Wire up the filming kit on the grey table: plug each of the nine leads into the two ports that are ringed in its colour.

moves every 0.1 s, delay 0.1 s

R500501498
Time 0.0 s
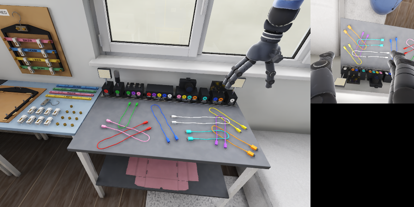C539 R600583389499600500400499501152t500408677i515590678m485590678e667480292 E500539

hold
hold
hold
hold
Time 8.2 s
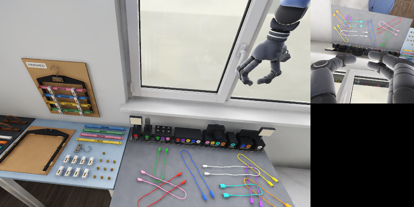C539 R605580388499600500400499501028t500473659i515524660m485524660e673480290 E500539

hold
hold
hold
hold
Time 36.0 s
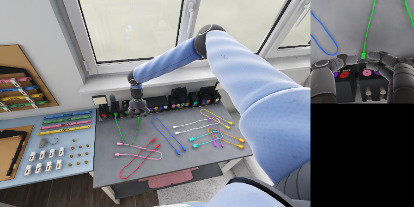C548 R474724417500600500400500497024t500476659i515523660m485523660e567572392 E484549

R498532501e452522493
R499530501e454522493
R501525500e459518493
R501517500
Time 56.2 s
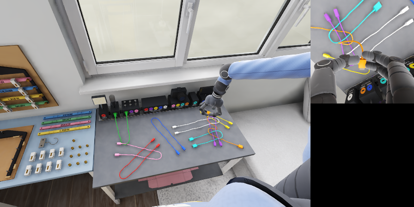C548 R594710415496600495407498536009t500482658i515508660m485518660e664567353 E484549

R458518531499470503500e440499547
R468521530499473502500e441502542
R479521529499480502500e448503534
R487519526500487501500e454502528
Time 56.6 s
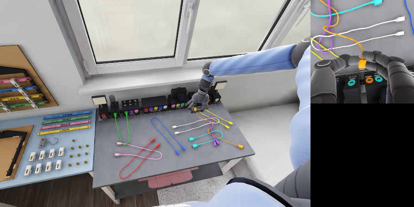C548 R577717427495599491400495493009t500482658i515508660m485518660e645570368 E484549

R494518522500494501500e462502522
R495515518
R498511510
hold
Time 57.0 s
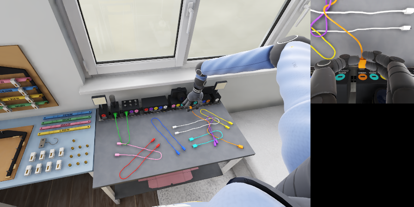C548 R573724436495599489402493481009t500482658i515508660m485518660e633575375 E484549

Rt500518489i500484491m500484492
Rt500515492i500487493m500486494
R500502501
R500502501500500500500
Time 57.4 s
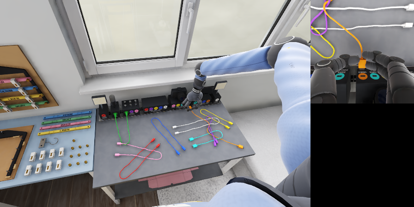C548 R573725437495599490402493481009t500482658i515508660m485518660e633575375 E484549

R499503501
R498503501
hold
hold
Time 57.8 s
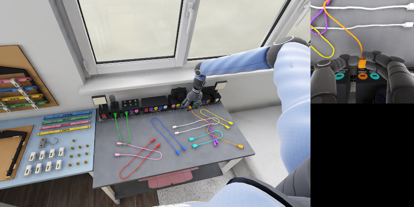C548 R573725437496599490402494481009t500482659i515508660m485518661e632575375 E484549

hold
R498503504
R495504509
R493505511
R495505511500501500500
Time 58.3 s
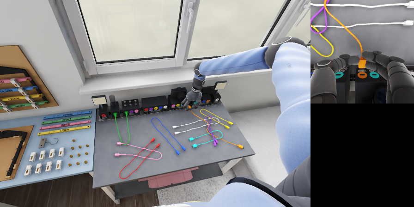C548 R572725439495599490402494481009t500482659i515508660m485518661e630576376 E484549

R497505509
R498504507
R499504505
R500503505
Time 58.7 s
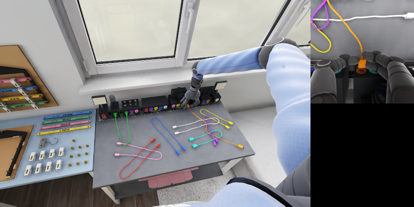C548 R570726442495599490402494482009t500482659i515508660m485518661e627578378 E484549

R499503505
R499503505t500517490i500486491m500485492
R499502505t500519488i500484490m500483491
R498501506t500521487i500483489m500482490
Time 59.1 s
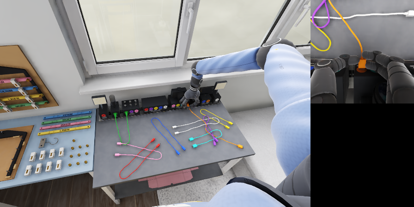C548 R570727444496599490402494482009t500482659i515508661m485518661e625578379 E484549

Ri500482489m500481490
Rt500521486
hold
hold
